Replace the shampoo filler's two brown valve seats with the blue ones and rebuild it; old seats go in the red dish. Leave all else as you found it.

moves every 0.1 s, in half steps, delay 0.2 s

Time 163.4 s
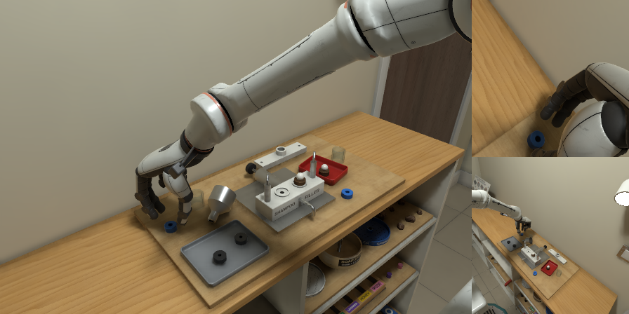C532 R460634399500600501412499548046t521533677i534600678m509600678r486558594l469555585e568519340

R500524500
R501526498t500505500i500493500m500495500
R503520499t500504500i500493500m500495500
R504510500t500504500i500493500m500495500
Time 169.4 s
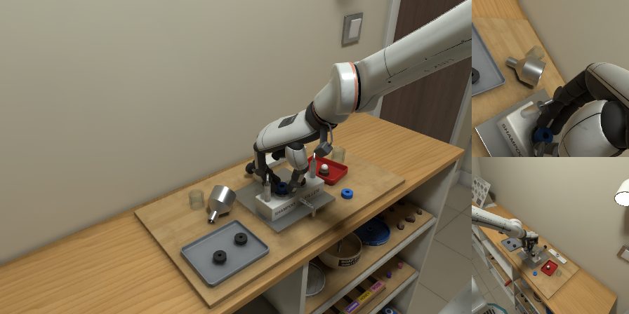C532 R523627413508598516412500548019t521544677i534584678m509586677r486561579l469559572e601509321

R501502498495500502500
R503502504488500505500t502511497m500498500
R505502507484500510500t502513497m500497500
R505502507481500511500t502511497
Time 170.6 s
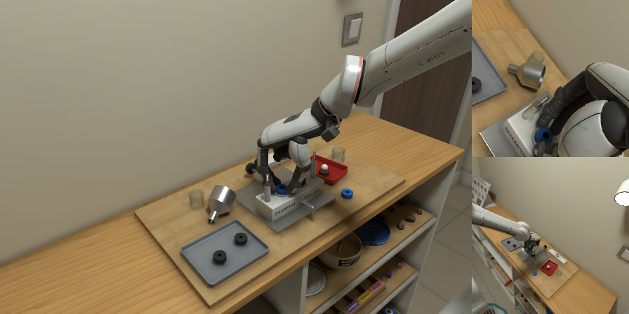C532 R524628413501600502412500548019t521544677i534584679m508585677r486561579l469559572e599509326

R500500500500500500500t500499500i500502500m500503500
Rt500499500i500503500
R502498501t500498500i500503500m500504501
R503494499t500492499i500510499m500508500r500497504l501498505
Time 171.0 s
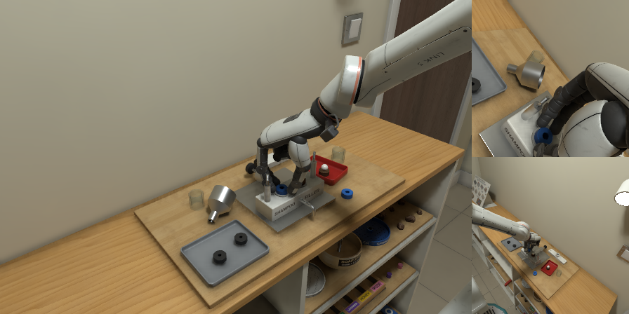C532 R523628413501600502412500548023t521542677i534586679m509587677r486561579l469559572e599509326

R501488498t500492499i500511499m500509500r500496505l500498504
R501478498t500495500m500507500r500497509l501497508
R500470500t501500500r500499505l500499505
R502472501
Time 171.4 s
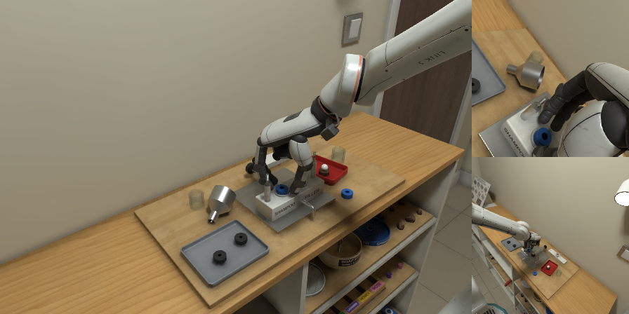C532 R523626413501600502412500548042t521534676i534597678m509596677r486557585l469557577e600509324

Rr500500503l501500502
Rr500499504l501500502
Rr500500503l501500502
Rr500500503l500500503
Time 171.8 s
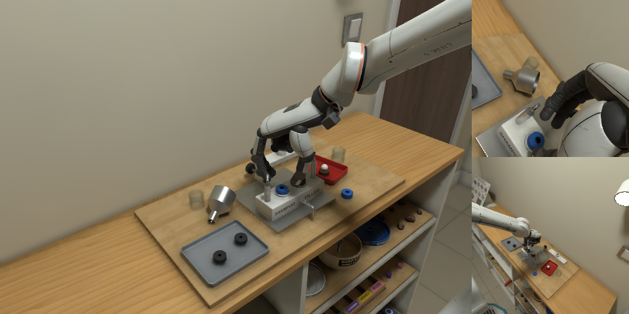C532 R523622414501600502412500548041t522535676i534598678m509597678r486557590l469556581e601509323

hold
R501498498r500500502
R501500498l501500501
hold
R500500500
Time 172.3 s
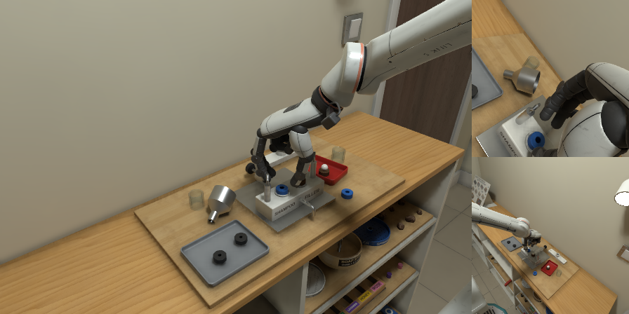C532 R523622413501600502412500548041t522535676i534598678m509597678r486557594l470556585e601509323

hold
hold
R503486499t500502500i500498500m500498500
R505470503t500504500i500496500m500496500
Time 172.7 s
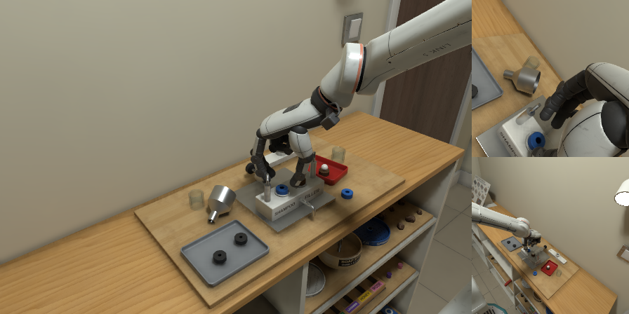C532 R523622413501600502412500548041t522535676i534598678m509597678r486557594l470556585e601509323

R514454512
R524446524t500501500i499500500m500499500
R543450543t500505499i499499500m500498499r500500498l500500498
R559462560t499500500i499500500m500499500r500500499l500499500
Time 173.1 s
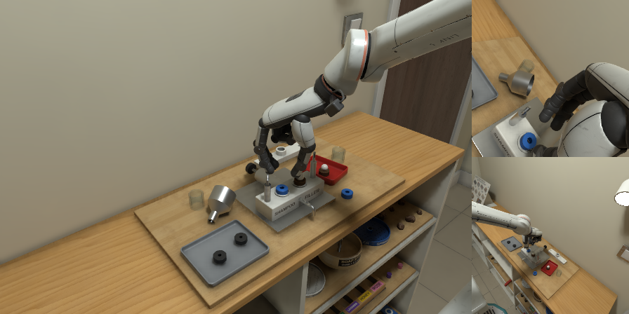C532 R527612417500600502412499548034t522539676i534595678m509594678r486557594l470556585e603509320

R568484569t500504499i500497500m500498500r500500498l500500499
R571502572t500508498i500495499m500496499r500500496l501501496
R572520571500500500500t500499500i500501500m500501500r500500501l501500501
R567534566i500501501m500502501
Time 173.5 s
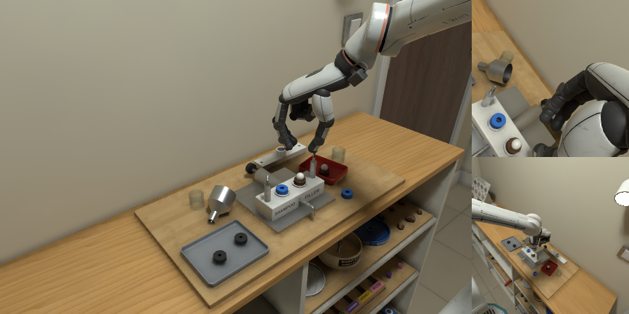C532 R540609430500600501412499548027t522543675i533592677m509591677r486557591l470556583e601509326

R563552562500500500500t500494502l500500503
R553562554l500500501
R537564537
R523556521
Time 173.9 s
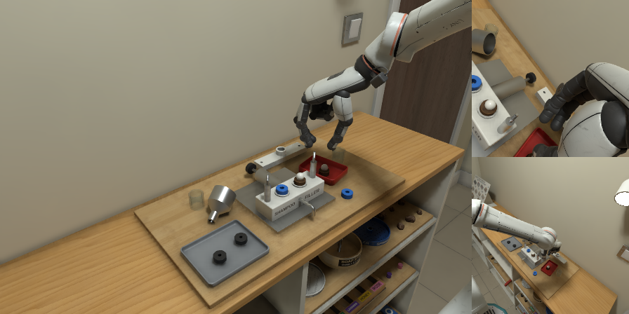C532 R555622445499600500412499548033t521539677i533593678m509593678r486557594l470555585e600511340

R510542507
R504526502
R501512498
hold
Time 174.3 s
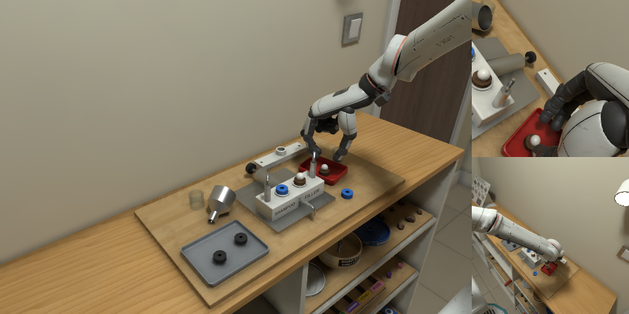C532 R557630447500600501412499548033t521539677i533593678m509593678r486557594l470555585e600513347

hold
hold
hold
R498512499t500504500i500496500m500497500
R497526501t500506500i500494500m500495500
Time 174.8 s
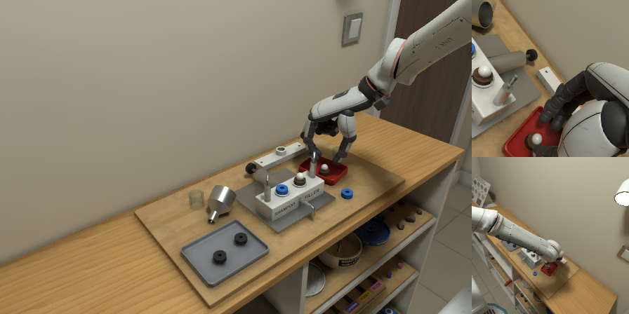C532 R557630447500600501412499548033t521539677i533593678m509593678r486557594l470555585e600513347

R497528501t500506500i500493500m500495500
R500520500t500505500i500493500m500495500
R501512498502500501500t500505500i500493500m500495500
R502506496t500505500i500493500m500494500
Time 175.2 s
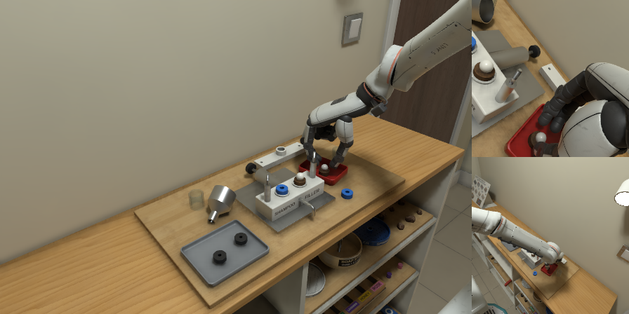C532 R556636448500600501412500548020t522546677i533586679m509588678r486557594l470555585e599515350

Rt500505500i500493500m500494500
Rt500505500i500493500m500494500
Rt500500499i500498499m500494500
R500500500m500498499
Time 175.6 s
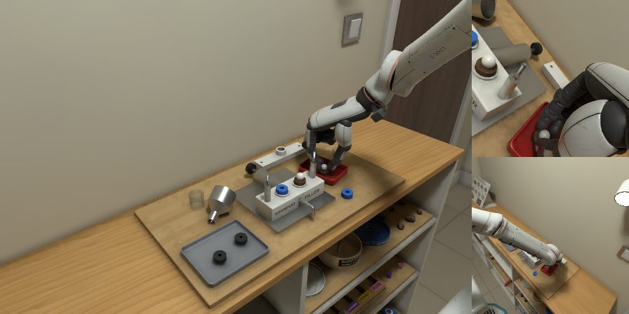C532 R556637447500600502412499548009t522550677i534580679m509581678r486557594l470555585e599515350

Rt500507498i499494498r500500499l500500499
Rt500509499r500500496l501500496
hold
Rt501507498m500498499r500500496l501501496
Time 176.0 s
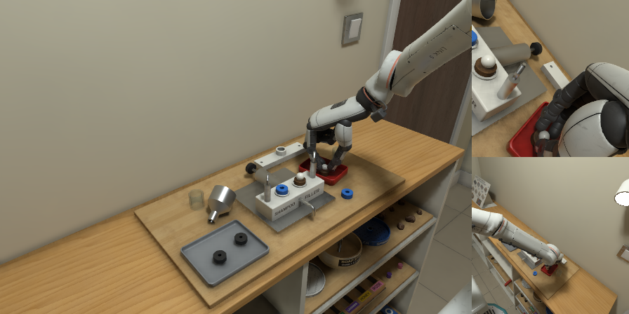C532 R556637448500600502412499548007t521550677i534577679m509580678r486557592l470555584e599515350

Rt502507498m500497499r500501496l500501497
R501498498l500501497
R501496498
R501490498r499501498l500501498
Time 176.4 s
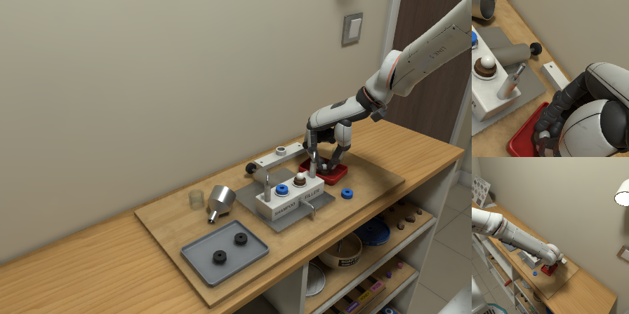C532 R556637448500600502412499548007t520550677i534577679m509580678r486557588l470556579e599515350

R501482498
R501472498
R501464498
R498452495
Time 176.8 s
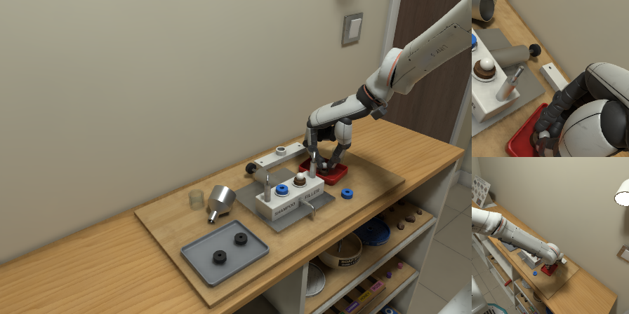C532 R556633447500600502412499548007t521550677i534577679m509580678r486558585l469558577e600514348

R496440491
R489430487
R483430480t503508498r500501499
R474438471r500501498l501500499
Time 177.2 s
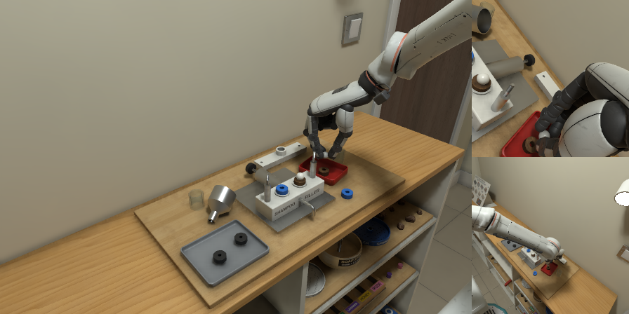C532 R555621446499600502412499548007t521550677i534577679m509579678r486558585l469558577e600512341

R467448463t503509497i499494498m500497498l501500498
R460462455t502509498r500501498l501501498
R454476449r500501498
R451488446i498494498
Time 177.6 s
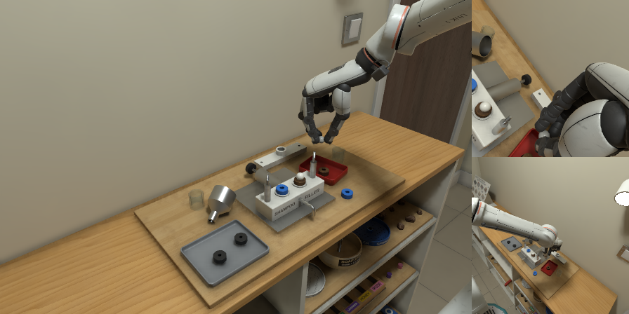C532 R549610440500600502412499548006t522551677i535577679m509579678r486559584l469558576e601510331

R451500446
R451512446
R452520448
R454524449
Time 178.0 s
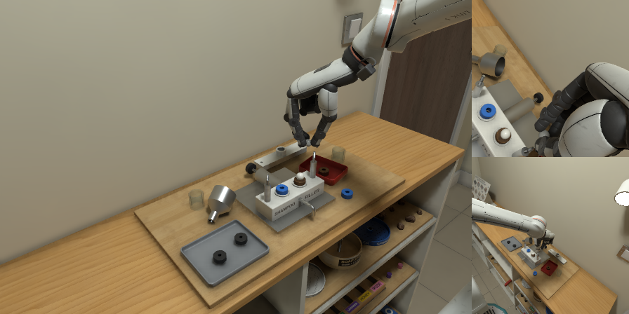C532 R538609428500600502412499548006t521551677i535577679m509579677r486559582l470559575e602509324

R456530450
R462534456
R470532467
R481526479
